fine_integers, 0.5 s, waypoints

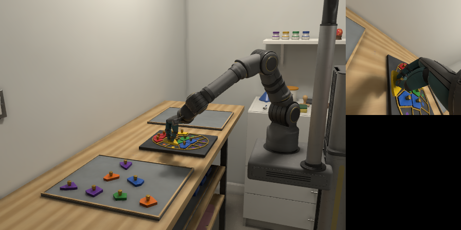R 463 263 77, 17 -9 -98, 80 -56 19, 4, tips 13 31 105, 20 46 105, 4 48 106. Base. Camera 29 1360 512, 35 -90 -28, -93 -36 -2
46341,26304,7745,26396,13755,1606,353,1307,3099,10465,2002,4604,10517,448,4820,10610,0,0,0

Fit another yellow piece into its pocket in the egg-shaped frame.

47482,21681,5793,27953,9629,2245,0,1207,3899,10165,1902,4304,10417,548,4221,10311,0,0,0
